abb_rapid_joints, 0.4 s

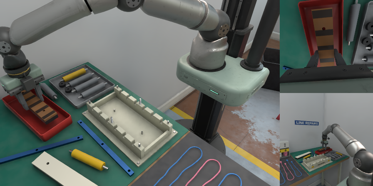R joints 17 60 -9 51 8 70 59, 692 -249 57, 0 0 -100, -99 -12 0, 44. Torso joints 461. Base. Camera 786 392 539, -52 -57 -64, -73 68 -1
MoveAbsJ [17.2,60.0,-8.8,50.6,8.1,70.0,58.7], vmax, fine, tool0;
g_MoveTo 43.6;
Set_torso [461.2];
Set_base [0.0,0.0,0.0];

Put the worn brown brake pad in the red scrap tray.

MoveAbsJ [17.0,62.2,-8.7,51.8,8.2,66.3,58.3], vmax, fine, tool0;
g_MoveTo 33.4;
Set_base [0.0,0.2,0.0];
